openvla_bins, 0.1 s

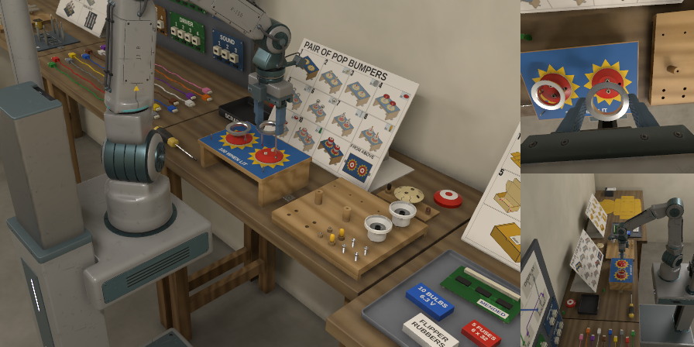R 22 -121 1463, -1 85 53, 65 41 -64, 64. Base. Camera 821, 1 -85 -53

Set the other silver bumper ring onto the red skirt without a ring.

128 130 129 128 128 128 139 128 128 128
